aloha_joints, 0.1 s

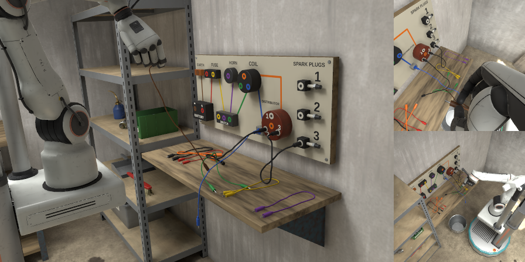R joints -34 -27 116 -54 96 102, 436 143 1219, 38 39 -84, 13 -92 -37, 0, tips 23 53 155, 26 78 158, 9 64 89, -14 61 80, -31 59 72. Torso joints 512. Base. Camera -118 -1049 1315, 49 83 -26, 85 -52 -7
[-0.592, -0.467, 2.023, -0.938, 1.678, 1.774, 0.00, 0.023, 0.053, 0.155, 0.026, 0.078, 0.158, 0.009, 0.064, 0.089, -0.014, 0.061, 0.080, -0.031, 0.059, 0.072, 0.512, 0.000, 0.000, 0.000]

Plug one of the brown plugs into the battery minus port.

[-0.587, -0.470, 2.015, -0.941, 1.690, 1.759, 0.00, 0.026, 0.077, 0.141, 0.032, 0.052, 0.140, 0.009, 0.064, 0.090, -0.014, 0.061, 0.079, -0.030, 0.059, 0.073, 0.512, 0.000, 0.000, 0.000]
